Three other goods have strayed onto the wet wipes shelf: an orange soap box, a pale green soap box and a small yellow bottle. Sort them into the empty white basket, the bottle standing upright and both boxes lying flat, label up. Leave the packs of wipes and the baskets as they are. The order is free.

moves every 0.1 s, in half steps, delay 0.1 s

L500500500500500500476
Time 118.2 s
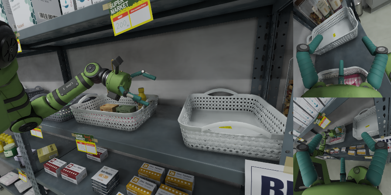C515 R515474274508522597599509490102e496504165 L500525369585534460457501410102e392536370

L498498502500496504500
L496496504498488510500
L492492508495478518500
L487492511491470524500
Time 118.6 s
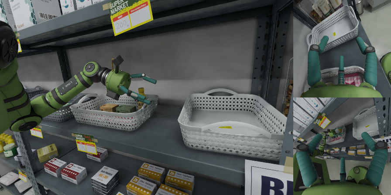C515 R515474274508522597599509490102e496504165 L499525370585536463460499408078e391535370

L485490515491464528500
L483492519491462530500
L483494523491462530500
L481498527489462530500
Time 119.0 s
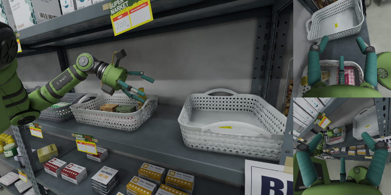C515 R515473274508522597599509490102e496504165 L497524372585548478481490402078e389531373

L478502533487460527500
L474504537487460527500
L470506543487458525500
L468508547487458523500
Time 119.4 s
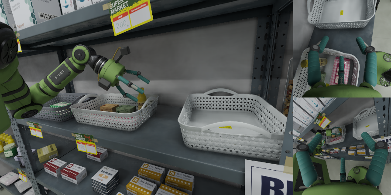C515 R515474274508522597599509490102e496504165 L493524378579561493506481402078e389526377

L464510550487458521500
L460512552487458519500
L453512554487456519500
L449512556485454517500
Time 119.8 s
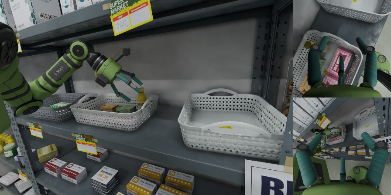C515 R515474274508522597599509490102e496504165 L487526386571570506532476408078e388524379

L445512560485454515500
L443514561485454513500
L447518562485456511500
L455518558488460509500
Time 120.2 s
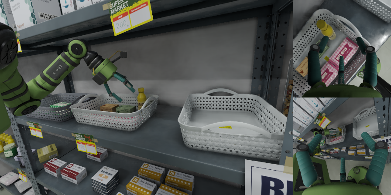C515 R515473274508522597599509490102e496504165 L478528396561577518557473422078e387524378

L470520551490470506500
L488522539494478504500
L503520528496488502500
L509516516
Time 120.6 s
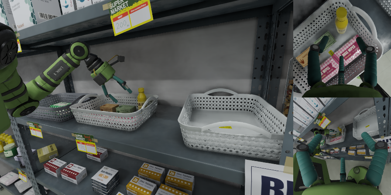C515 R515473274508522597599509490102e496504165 L473531404555580523570471435078e386524377

L508510508
hold
hold
hold
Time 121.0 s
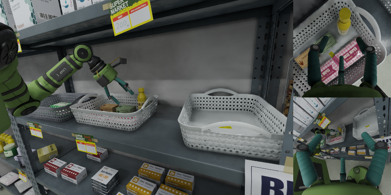C515 R515474274508522597599509490102e496504165 L475533406554581523571471436078e386524378

L518514507496502508500
L535532514493506518500e526458547
L559552523489508526500e545434570
L567562525489510530500
L561556527489508526500
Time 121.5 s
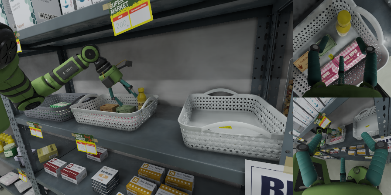C515 R515473274508522597599509490102e496504165 L479537408548585519572474435078e390519384

L545544524493506520500
L525524515
L512510507498502504500
hold
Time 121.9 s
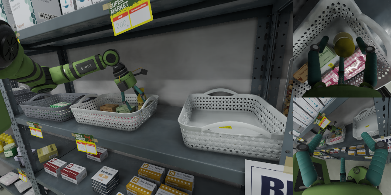C515 R515474274508522597599509490102e496504165 L488545412537592513572481434078e399507393

L500500500
hold
L500500500500500500460
L500500500500500500460
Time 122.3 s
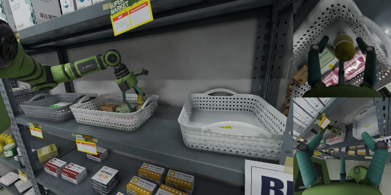C515 R515474274508522597599509490102e496504165 L488546412537592513572480434078e400507393

L500500498500500500460
L502500496500500500460
L502500496500500500490
L502500496500500500490
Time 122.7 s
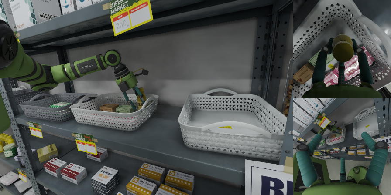C515 R515473274508522597599509490102e496504165 L489546411537592513572480434047e400507393

L502496496500500500490
L502476500502500496500
L502452506504502490500
L507432512507502478500
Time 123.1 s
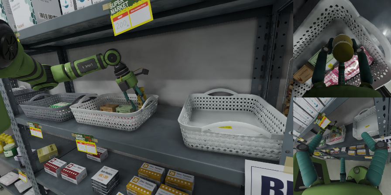C515 R515474274508522597599509490102e496504165 L489544411538592513572480433047e400506394

L511428515507504470500
L513438513507504468500
L516454509509504472500
L512474505507502482500
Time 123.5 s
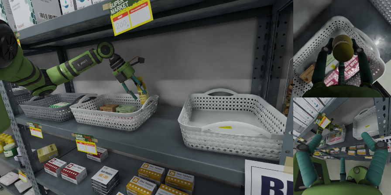C515 R515473274508522597599509490102e496504165 L491532413552584516566472431047e398511391

L508488502504500490500
hold
hold
hold
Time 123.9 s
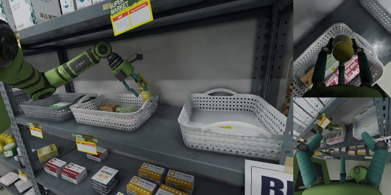C515 R515474274508522597599509490102e496504165 L492530414557580518564469430047e397513390

L510488498502502490500
L526476495505502480500
L555462479507506470500
L582456462508506466500
L605462439507508470500
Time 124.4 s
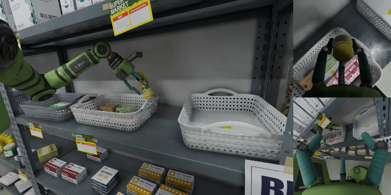C515 R515473274508522597599509490102e496504165 L496527413564575518561465429047e398515389

L614472425505508478500
L608488419503508488500
L596496422502506494500
L588506422500506500500e593502514
